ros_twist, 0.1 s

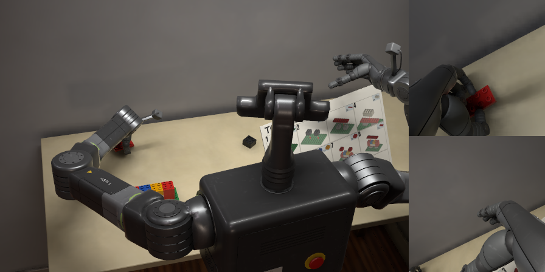R 372 -336 383, 51 74 -43, 82 -57 -1, 96, tips 15 -12 123, 21 106 124, 4 106 125, -13 107 122, -28 104 102. L 654 191 9, 0 0 -100, -99 -13 0, 16, tips 17 -25 106, 17 -68 107, 6 -45 63, -10 -42 57, -21 -41 52. Base. Camera -701 433 1297, 69 -26 -67, -33 -94 3

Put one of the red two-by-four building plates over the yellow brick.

right_twist: {linear: {x: 0.000, y: 0.000, z: 0.000}, angular: {x: 0.00, y: 0.00, z: 0.00}}
right_gripper: {position: 0.096}
right_thumb: {thumb_x: 0.000, thumb_y: 0.000, thumb_z: 0.000}
right_index: {index_x: 0.000, index_y: 0.000, index_z: 0.000}
right_middle: {middle_x: 0.000, middle_y: 0.000, middle_z: 0.000}
right_ring: {ring_x: 0.000, ring_y: 0.000, ring_z: 0.000}
right_little: {little_x: 0.000, little_y: 0.000, little_z: 0.000}
left_twist: {linear: {x: -0.124, y: -0.026, z: 0.145}, angular: {x: -0.03, y: 0.04, z: -0.14}}
left_gripper: {position: 0.001}
left_thumb: {thumb_x: 0.000, thumb_y: 0.000, thumb_z: 0.000}
left_index: {index_x: 0.000, index_y: 0.000, index_z: 0.000}
left_middle: {middle_x: 0.000, middle_y: 0.000, middle_z: 0.000}
left_ring: {ring_x: 0.000, ring_y: 0.000, ring_z: 0.000}
left_little: {little_x: 0.000, little_y: 0.000, little_z: 0.000}
cmd_vel: {linear: {x: 0.000, y: 0.000}, angular: {z: 0.00}}
